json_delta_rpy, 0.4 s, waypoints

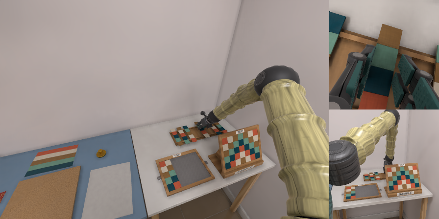R 986 -338 62, 54 15 -83, 27 -96 0, 37. Base. Camera 140 -5 802, 83 -3 -56, -4 -100 0

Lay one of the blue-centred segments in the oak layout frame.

{"arm": {"position": {"x": -104.9, "y": 101.2, "z": 21.6}, "rotation": {"roll": -0.1, "pitch": 0.4, "yaw": 0.4}, "grip": 0.28}}
